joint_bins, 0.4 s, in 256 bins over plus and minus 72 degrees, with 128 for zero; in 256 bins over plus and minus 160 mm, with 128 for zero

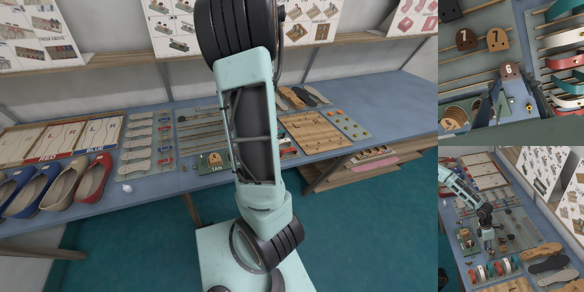R joints -18 28 -48 112 26 52 -44, 439 -159 31, 0 0 -100, 0 -100 0, 53. Torso joints 207. Base. Camera -5 116 552, 62 -16 -77, -25 -97 0

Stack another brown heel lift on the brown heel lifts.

128 128 128 128 128 128 128 65 128 128 128 128
